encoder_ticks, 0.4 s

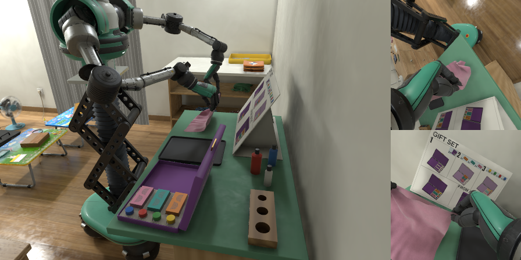R joints 38 47 -62 112 12 -60 80, 500 -110 937, 20 23 -95, 98 -14 17, 0, tips 13 40 125, 20 49 125, 4 48 126, -13 47 122, -28 49 109. L joints 83 28 -102 69 108 -73 -151, 526 95 934, 42 -30 -86, 90 2 43, 0, tips 9 -42 124, 20 -47 125, 4 -53 127, -13 -47 122, -27 -49 110. Torso joints 367. Base. Camera 499 -1200 1358, -6 89 -45, 100 6 -2
2478,2580,1344,3325,2186,1369,2962,0,13,40,125,20,49,125,4,48,126,-13,47,122,-28,49,109,2996,2364,893,2838,3282,1216,328,0,9,-42,124,20,-47,125,4,-53,127,-13,-47,122,-27,-49,110,367,0,0,2048

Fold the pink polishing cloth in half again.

2497,2526,1343,3190,2197,1445,2925,0,17,59,118,20,38,121,5,43,123,-13,47,122,-28,49,109,2946,2240,916,2598,3288,1190,217,0,17,-60,118,20,-39,121,5,-44,123,-13,-46,122,-27,-49,110,367,0,0,2048
